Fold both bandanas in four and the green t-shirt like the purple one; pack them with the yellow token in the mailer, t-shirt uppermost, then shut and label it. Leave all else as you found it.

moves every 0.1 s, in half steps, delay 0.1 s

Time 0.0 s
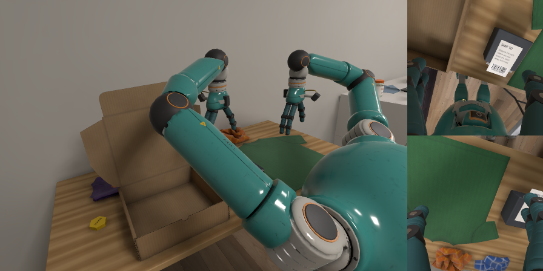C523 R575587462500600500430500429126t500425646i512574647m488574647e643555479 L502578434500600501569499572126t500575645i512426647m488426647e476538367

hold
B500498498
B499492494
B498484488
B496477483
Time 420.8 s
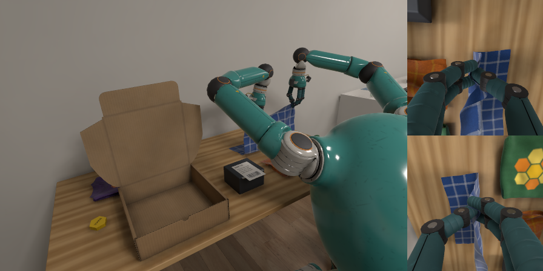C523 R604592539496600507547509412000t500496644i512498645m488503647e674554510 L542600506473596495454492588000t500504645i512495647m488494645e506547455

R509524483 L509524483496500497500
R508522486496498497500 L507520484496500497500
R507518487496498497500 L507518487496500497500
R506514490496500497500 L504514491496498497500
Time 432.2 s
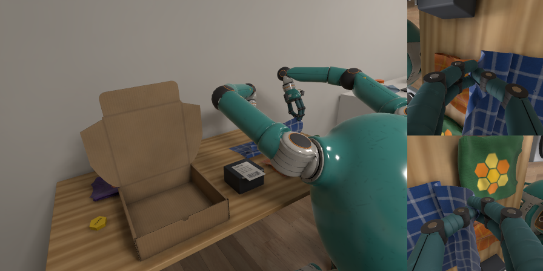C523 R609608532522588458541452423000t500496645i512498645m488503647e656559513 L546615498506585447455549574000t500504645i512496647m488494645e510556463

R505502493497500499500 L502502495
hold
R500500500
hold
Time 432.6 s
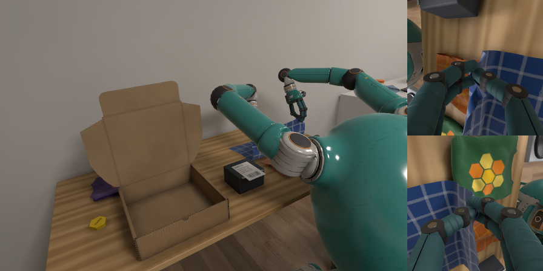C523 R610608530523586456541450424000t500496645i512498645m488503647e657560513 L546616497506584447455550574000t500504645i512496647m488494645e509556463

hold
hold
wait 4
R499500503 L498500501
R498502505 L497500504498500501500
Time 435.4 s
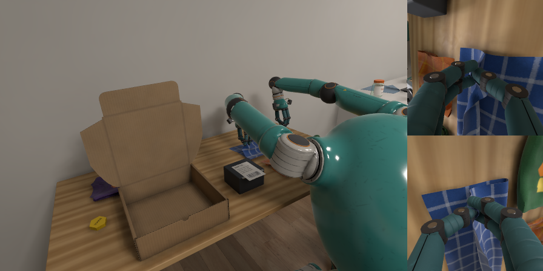C523 R597626554514595472545469416000t500496645i512498645m488503647e633573510 L536628514510579439456558568000t500504645i512496647m488494645e524572476

R496532509505500502500 L497524506
R495530507505500502500 L497522504503500501500
R497526506504500503500 L499518503
R499520503e503500501 L499514503
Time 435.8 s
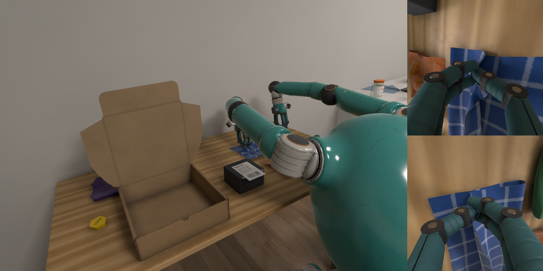C523 R596633556513596476545473415000t500496645i512498645m488503647e634575511 L536633515510579440456558569000t500504645i512496647m488494645e526575477

R501514502503500501500 L499512503
R499508503
L500504500
hold
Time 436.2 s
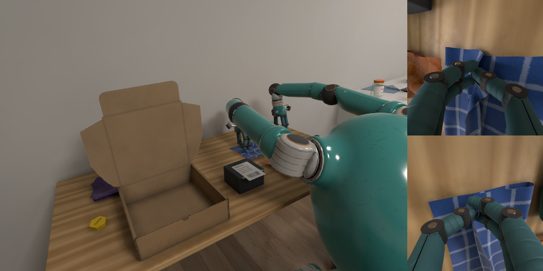C523 R596635557512597477545474415000t500496645i512498645m488503647e635575511 L535635516510580440456557569000t500504645i512496647m488494645e526577477

hold
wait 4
L498500501501500502500
R499502503501500502500 L497500504
R497502506504500503500 L495500507503500501500
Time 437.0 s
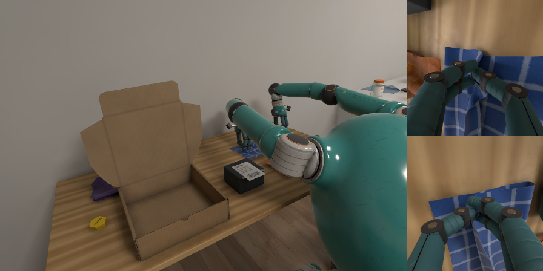C523 R596635557512597477545474415000t500496645i512498645m488503647e635575511 L535635516509580441456557570000t500504645i512496647m488494645e526577477

R496502509 L496502509503500501500
R496502509504500503500 L494500510503500501500
R497502506504500503500 L493502508503500501500
R498500505 L497500506
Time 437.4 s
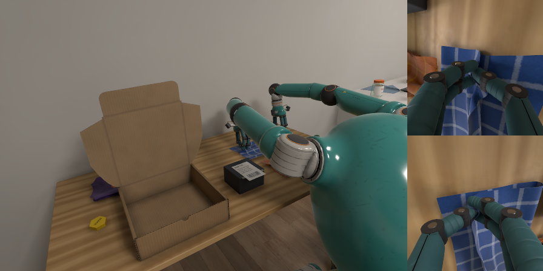C523 R595636558510597480546477414000t500496645i512498645m488503647e634575511 L534635518509581442455555571000t500504645i512496647m488494645e527578478

R497500504503500501500 L498500505501500502500
R497500504 L497500504
hold
hold
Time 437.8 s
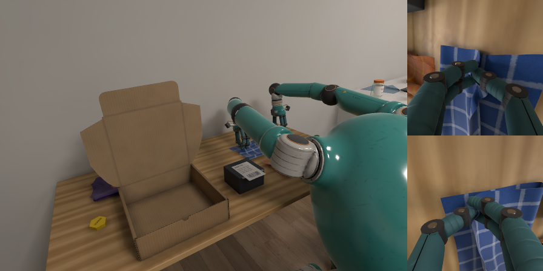C523 R594636559510598481546479414000t500496645i512498645m488503647e635575511 L534635519508582443455554571000t500504645i512496647m488494645e529578478

hold
hold
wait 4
R500500500503500501500t500525484 L500502500505502502500t500473482i500523487m500518491
R500502500504500503500t500512492i500495495m500490493 L501502502511502503500t500486490i500511493m500507496
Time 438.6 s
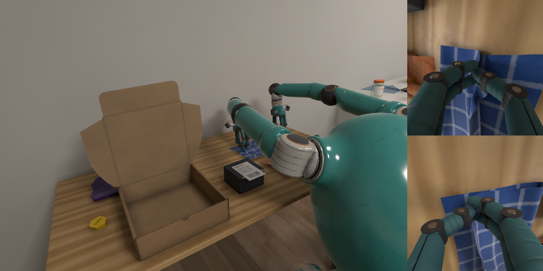C523 R594636559510598481546479414000t500496645i512498645m488503647e634575511 L534635519508582443455554571000t500504645i512496647m488494645e529578478

R499500503506498503500t500486500i500514500m500515499 L499498503514502504500t500513499i500486499m500485501
R497500506506498503500t500468501i500537502m500527500 L498500505514502504500t500527501i500469500m500476502
R497500506505500504500t500467502i500535502m500533500 L498500508514500504500t500534501i500468500m500468502
R495502507504500503500t500476500i500528500 L496500509512500505500i500477500m500478501
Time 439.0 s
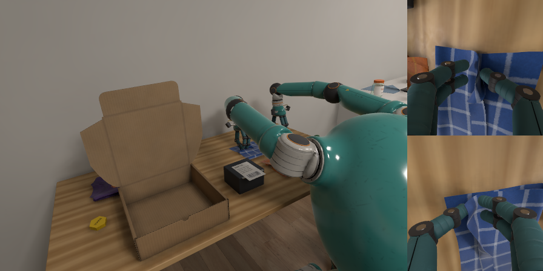C523 R594636560507599486547484413027t500476645i512520647m488520647e638573512 L533635520504587451455545577027t500522646i512477647m488478647e523573476

R496500509505500502500t500490499i500513499 L493500508512500505500t500515500m500489500
R495500507506500503500t500497500i500505500m500504500 L495504507511502503500t500510500i500497500
R496500509506500503500m500501500 L495504507511502503500t500509501
R496500509504500503500 L496502509512500505500t500509501
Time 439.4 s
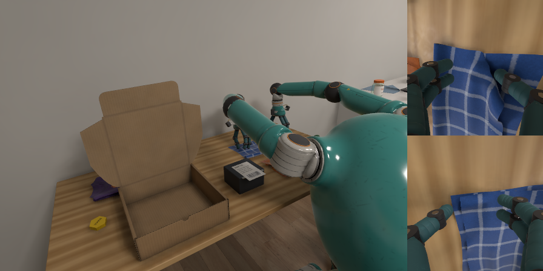C523 R593636562505599490547488412060t500461645i512538647m488538647e639573513 L532635522501591459454537581057t500536645i512462647m488462647e520569474

R495502507504500503500 L494504510512500505500t500508501
R495502507506500503500 L493504508512500505500t500507500
R496500509506500503500 L495504507512502505500t500505500
R495500507505500504500 L495502507511502503500
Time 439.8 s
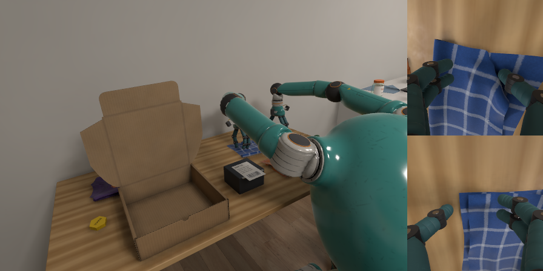C523 R592636564503600494547493412060t500461645i512538647m488538647e640572513 L531635524498595468453528584063t500542645i512462647m488462647e518566472

R495500507504500503500 L493500508511500503500
R498500508505500502500 L495500507514500504500t500499501
R497500506506500503500 L497500506514502504500t500496500e491482491
R497500506506500503500 L495500507512502505500t500495500
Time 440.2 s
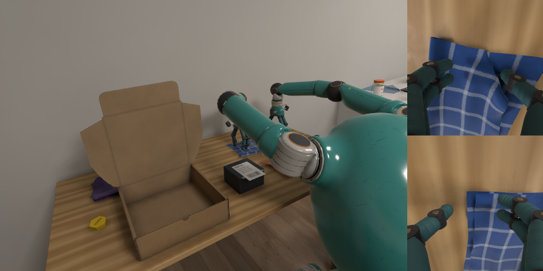C523 R591636565502600497547497412060t500461645i512538647m488538647e641572513 L530635526495597477453518586064t500544646i512462647m488462647e515563469

R496500509506500503500 L498500508512500505500
R496500509504500503500 L495500507511500503500
R495500507504500503500 L495500507511500503500
R494502506504500503500 L497500506512502505500
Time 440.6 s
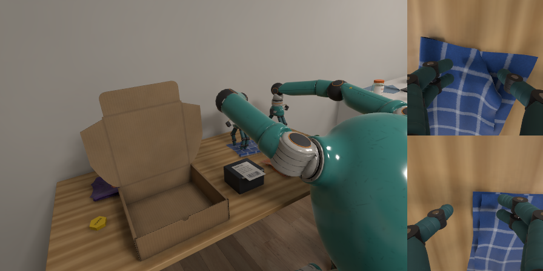C523 R590636567499600501547501412060t500461645i512538647m488538647e642571513 L529635527492598485453510588060t500540646i512462647m488462647e514560468

R497500504504500503500 L498500505
L499500503503500501500
hold
hold
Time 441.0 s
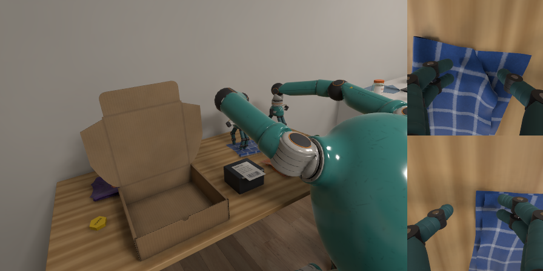C523 R590636568498600503547504412060t500461645i512538647m488538647e643571513 L529636528490599489453505588060t500540646i512462647m488462647e513559466

R500496500t500504500i500496500m500496500 L500494500502500499500t500496500i500504500m500504500
R500490500t500512500i500488500m500488500 L500488500t500488500i500512500m500512500
R500480500t500512500i500488500 L500480500505500497500t500488500
R502472499500502500500t500507499i500494499m500494499 L500474500508500498500t500493499i500506499m500506499
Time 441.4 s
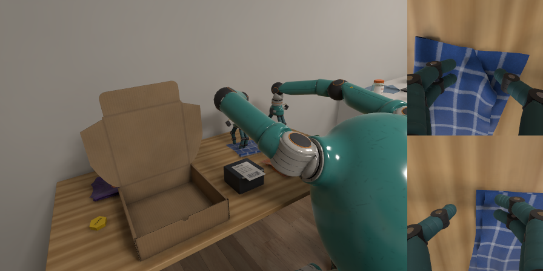C523 R590635568498600503547504412046t500468646i512532647m488531647e643571513 L529634529490599490453504588046t500532646i512469647m488469647e512558466

R501472497500504500500t500502500i500497500m500498500 L500472500508502498500t500497500i500503500m500503500
R502476495499508498500t500507499i500494499m500495499 L503474501507506496500t500492498i500506499m500507499
R502480487499514498500t500516495i500487497m500488497 L501480506504512495500t500483495i500513497m500514497
R503482480499518498500t500504500i500497500m500497500e516474496 L501484513502518495500t500501500i500500501m500499500
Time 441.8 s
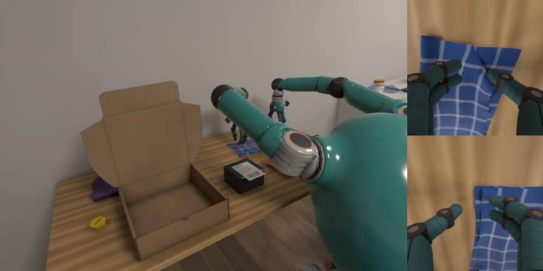C523 R590629567499600503543503410031t500476645i512524646m488525646e643568513 L529628529493600496456500590030t500524644i512476646m488477646e509555463

R505486468497522499500t500494502i500504501m500503501e528470496 L501486522500524496500i500496501m500495501
R503486457497526499500e532468496 L501486531502526495500t500509503
R505488447497528499500e537466496 L501488538502526495500
R503490443497528499500t500498500 L501490538503526496500
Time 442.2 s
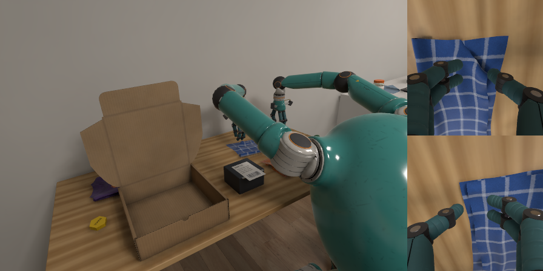C523 R591626559499600502527502404033t500474646i512525646m488525646e648562512 L529625534496600498473501596034t500526645i512475647m488475647e511556464

R503494443497526499500 L503492537503526496500
R499496445497526499500 L505496534500528496500
R496496452497528499500 L509498529500528496500
R493498458498528501500 L514498522503526496500
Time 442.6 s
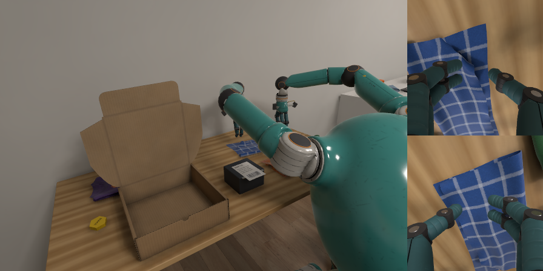C523 R591624547500600501507501400035t500473645i512526646m488525646e655556511 L530624542499600499493501600035t500527646i512475647m488475647e516560469

R491500464498528501500e501482493 L517498514502526499500
R489500467498526501500 L519498510502528499500
R487500468500526500500 L519500510500528500500
R484500468500528500500 L522502511500526500500
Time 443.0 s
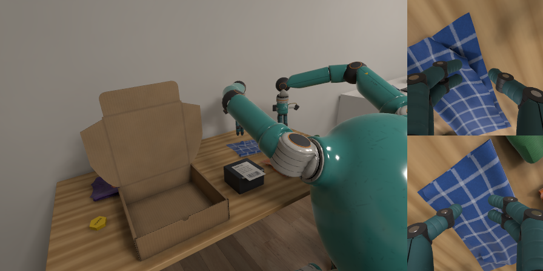C523 R588624540500600500487500401035t500473645i512526646m488525646e656552510 L534623545500600500513500599035t500527646i512474647m488475647e520563472

R484502468499528498500 L524502510500526500500
R482502469500526500500 L524502510500528500500
R481502470500526500500 L523502508500528500500
R483502473498528501500e483486491 L524504507500528500500
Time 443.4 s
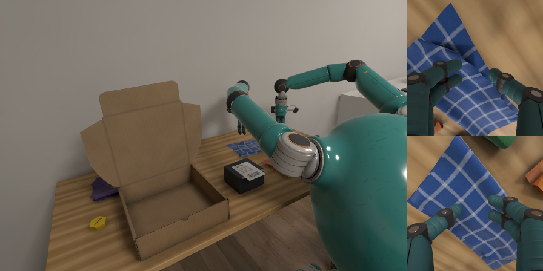C523 R585625533500600501467501406035t500473645i512526646m488525646e654550509 L539624547500600500533500594035t500527646i512474647m488475647e524564474

R483504473498528501500 L524504507502526499500
R480502477500526500500 L524504507502526499500
R481504478500526500500 L524502507500528500500
R480504481500528500500 L522502506500528500500
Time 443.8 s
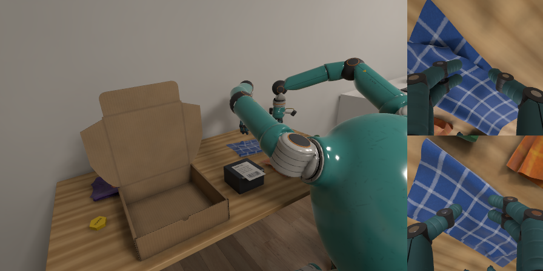C523 R581625527500600500448500414035t500473645i512526646m488525646e650548507 L544624549500600500551499586035t500527646i512474647m488475647e528566475

R481504486500528500500 L521504504500526500500
R480502488500526500500 L520504503500526500500
R480504488500526500500 L522504502500528500500
R481504490500528500500e481492490 L522504499500528500500
